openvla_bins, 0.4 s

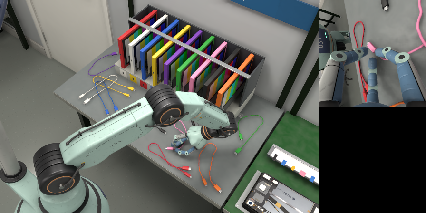R 73 168 1363, -72 41 56, 69 46 56, 16, tips 0 -19 147, 12 7 147, -13 7 147. Base. Camera 1205, -1 -62 -79

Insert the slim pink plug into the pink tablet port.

122 130 130 128 128 128 29 128 128 128 128 128 128 128 128 128 128 128 128
